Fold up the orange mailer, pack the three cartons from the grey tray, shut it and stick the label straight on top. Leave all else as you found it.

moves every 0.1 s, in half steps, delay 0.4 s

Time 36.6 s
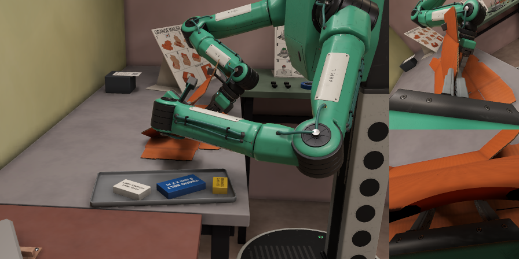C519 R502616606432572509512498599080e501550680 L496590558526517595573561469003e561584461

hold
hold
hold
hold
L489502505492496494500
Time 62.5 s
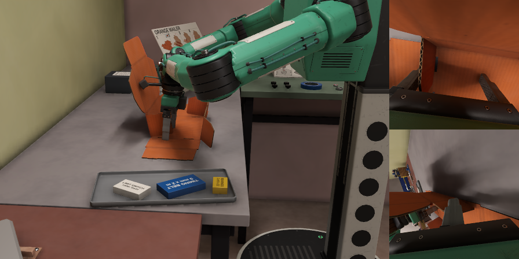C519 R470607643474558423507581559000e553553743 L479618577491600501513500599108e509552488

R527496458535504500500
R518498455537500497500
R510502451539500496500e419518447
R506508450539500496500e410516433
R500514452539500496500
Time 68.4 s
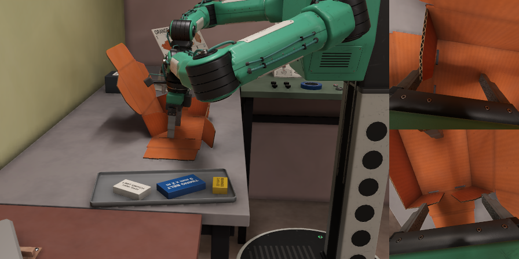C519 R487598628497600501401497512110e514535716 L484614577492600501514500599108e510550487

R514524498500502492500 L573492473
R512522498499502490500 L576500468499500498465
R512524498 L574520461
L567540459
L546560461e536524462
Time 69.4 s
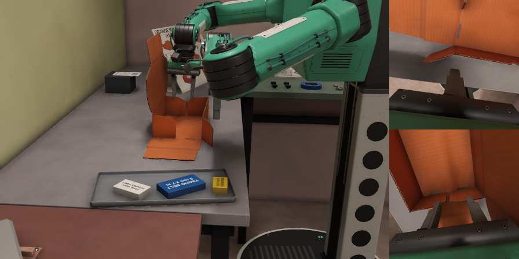C519 R489601628496600501401496513052e514537716 L516603564500600500510500599000e518547472

L435496472
L430492490
L431490513e472486523
L437488532502500499500
L451490551506500500500
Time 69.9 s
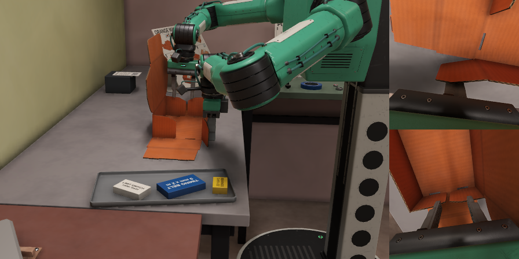C519 R489601628496600501401496513052e514537716 L510614553500600500510500599000e527549463

L467492564510500499500
L486496571513500494500
L503500572515500487500
L525504568515502481500
L540504557512504478500
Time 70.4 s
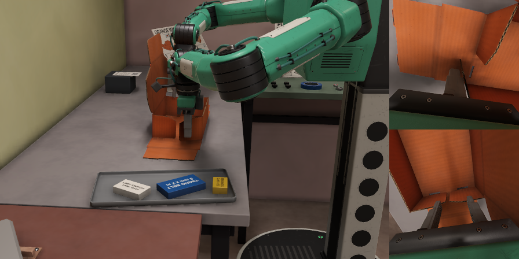C519 R489601628496600501401496513052e514537716 L493612557501600502510498599000e521547469

L545504536507502483500
R512524498499498490500 L537502520503502489500e496506507
L524500509
hold
hold
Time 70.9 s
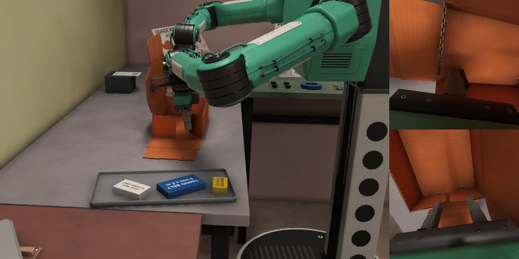C519 R489601628496600501401496513052e514537716 L496613575514598514510485598000e515552479

hold
hold
hold
hold
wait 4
L501500498
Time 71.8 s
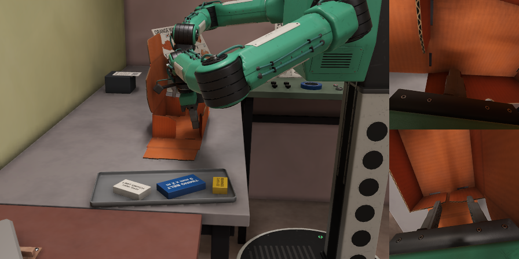C519 R489601628496600501401496513052e514537716 L501613578519597515510483598000e514553481

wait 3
L486500494501500502500
L469500487498498507500
L456500472495496516500
L455502455492498523500
L469502440488498522500
L483502430486498517516
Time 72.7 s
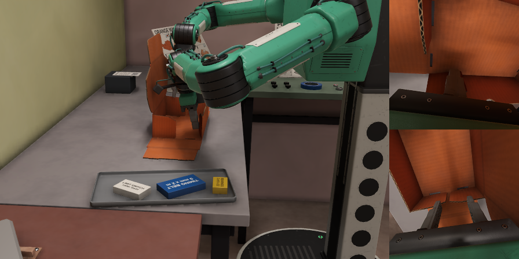C519 R489601628496600501401496513052e514537716 L499613577519597515511483598000e514553480

L482498422
L476494415499500502526e539476444
L470490411e543472443
L469488407e544474447
L471486404496502499500
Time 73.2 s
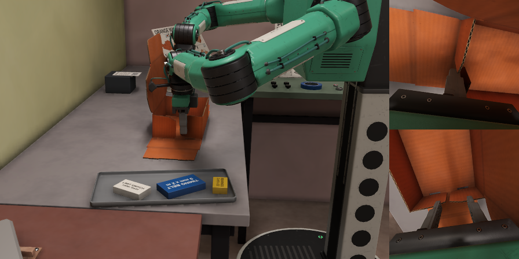C519 R489601628496600501401496513052e514537716 L491614566503600508510492599000e518549473

L474488403490504501500
L476488403482506501500
L479490406477508501500
L485490425477506499500
L492494448481504500500
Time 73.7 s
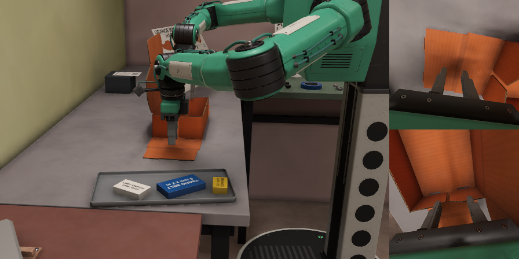C519 R489601628496600501401496513052e514537716 L483611540501600505511495599030e529543459

L498496471488504502500
Le498494501
hold
hold
hold
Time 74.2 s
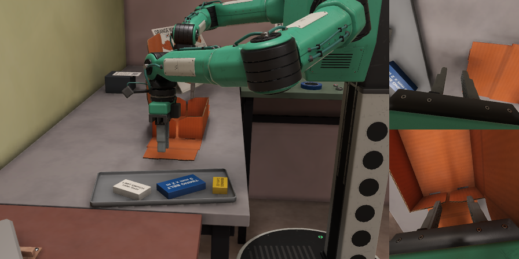C519 R489601628496600501401496513052e514537716 L478609518501599488516512598030e535538453

hold
L501500502
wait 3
L501506502
L502514501
L504520501
L505526503499498498500
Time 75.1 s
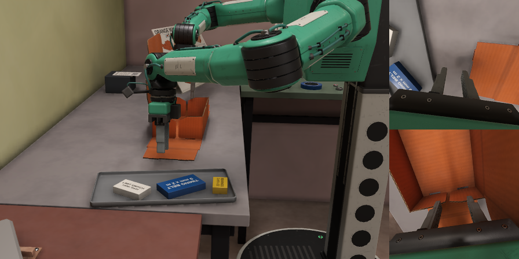C519 R489601628496600501401496513052e514537716 L478609517500599486517514597030e535537453

L505528503
L506528505
L507522508
L506516513
L505508515
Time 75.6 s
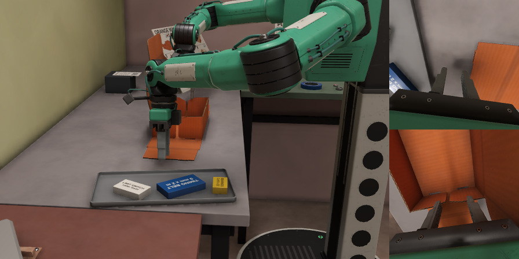C519 R489601628496600501401496513052e514537716 L479614517501599486517514598030e534539454

L503504518
L503504518
R512524498 L502504514
hold
L503504510
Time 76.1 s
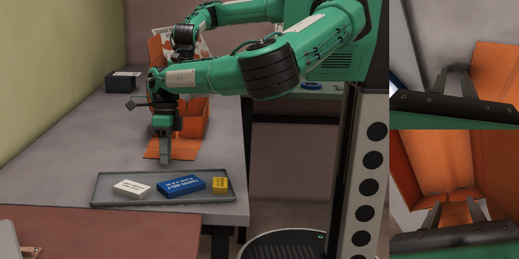C519 R489601628496600501401496513052e514537716 L480618519501599485516515598029e534542455

L501500510500502508500
L501496510501504516500e506494494
L503492510499506525500
L503490510499508532500
L503490510502508535500
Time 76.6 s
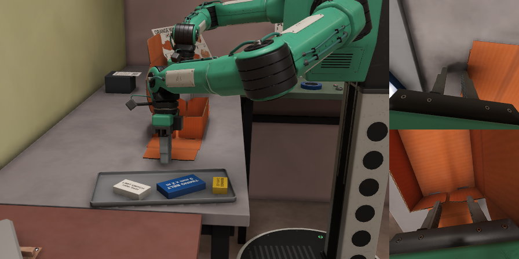C519 R489601628496600501401496513052e514537716 L480618520500599485516515598028e533542456

L501488510505506536500
L504486511508498533500
L504486513513490529500
L507486515520484519500
L508486519528482508500
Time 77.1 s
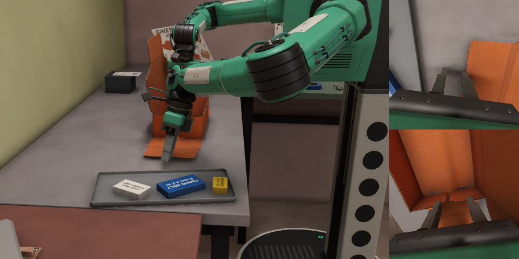C519 R489601628496600501401496513052e514537716 L480616520473595484516521596029e538541452

L506486521534488502500
L505486524538494501500
L503486524539500498500e539482476
L504488528541502498500
L504488532541504498500
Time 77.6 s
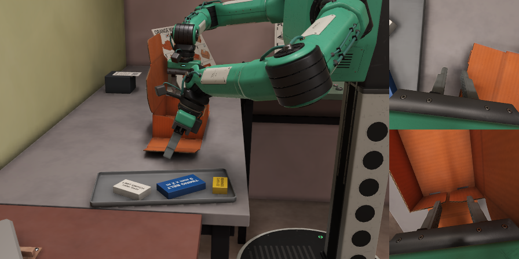C519 R489601628496600502401496513052e514537716 L481613521458590492500508600028e546542447

L505490536541504498500
L505494542539508496500
L503502543537510497500
L500498542534512500500
L500494542532514501522
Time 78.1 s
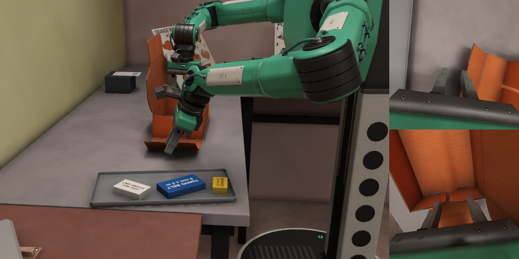C519 R489601628496600502401496513052e514537716 L481609524459588523499474597028e557538441

L496478541527510498500
L492464542522504497537
L492460550524500497500
L494462562530500497540e478510511
L495474566535500498500e478514511
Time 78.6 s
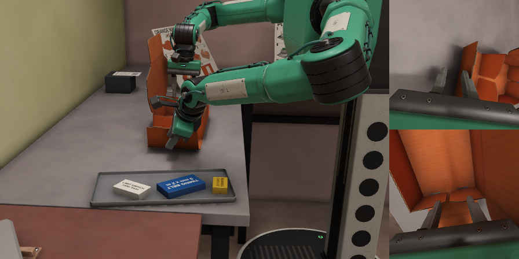C519 R489601628496600501401496513052e514537716 L482608535464577553508445583030e560539440

L498484568532500496500
L501492571520500498500
L502496575504500499500
L503500572486498502500
L502500562472498504500
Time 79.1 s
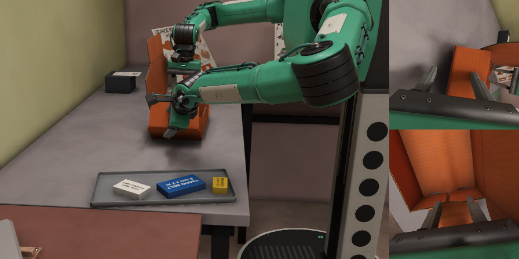C519 R489601628497600501401496513052e514537716 L480600549467561572507425566070e556541442

L500502546464496507500
L497502532463496509496
L498504521465496509500
L498508515465496509495
L499512511463496509500
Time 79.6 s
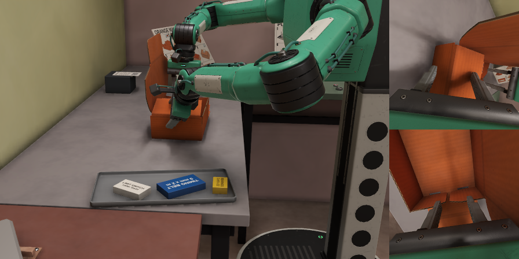C519 R489601628497600501401496513052e514537716 L481599567466566567507430571070e544546449

L500514506463498507495e449500545
L499518504463498507500e449496545
L499522502463500507495e450498549
L498528501463500507500e455502550
L498534499464500507483e459506550
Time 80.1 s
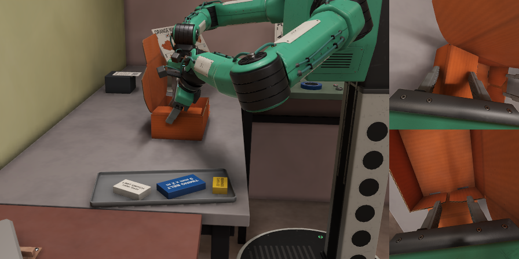C519 R489601628496600501401496513052e514537716 L480600572458579544509455589061e531549460

L496546489468500504500e471510540
L496556493475502501490e481518533
L492544488485502500485
L496526487495502497479
L496522487
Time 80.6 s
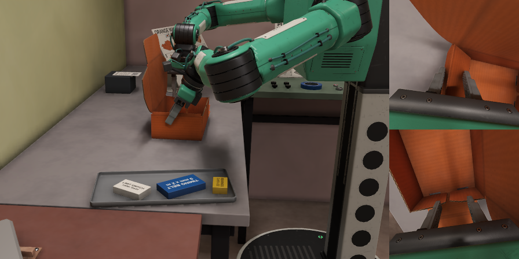C519 R489601627496600501401496513052e514537716 L479605570450586512509491599036e518548472

L498514494
L499512496
L499510496
hold
hold
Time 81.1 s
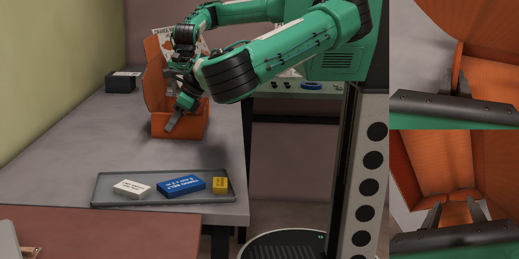C519 R489601627496600501401496513052e514537716 L479611568450587506511500599011e517549474

hold
L499510498500498500496
hold
hold
hold
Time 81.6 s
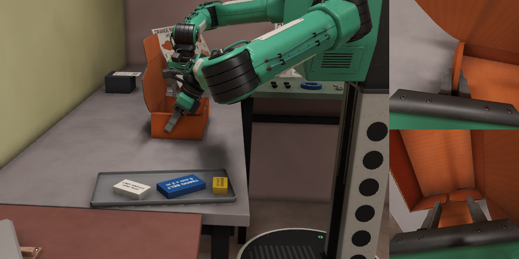C519 R489601627496600501401496512052e514537716 L478611567450587506511500599009e517549474

hold
hold
L498510499500498500507
L498514501
L498516501500498500507
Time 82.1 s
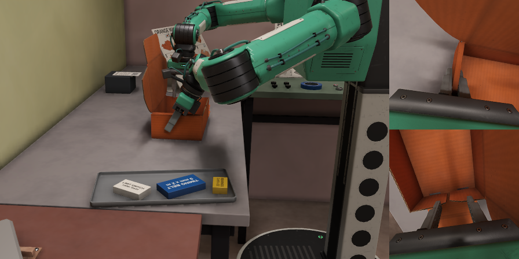C519 R489601627496600501401496512052e514537716 L478611567450587506511500599009e517549474

L499520502
L499528502
L501538502499498498507
L501546502499498496507
L502548501
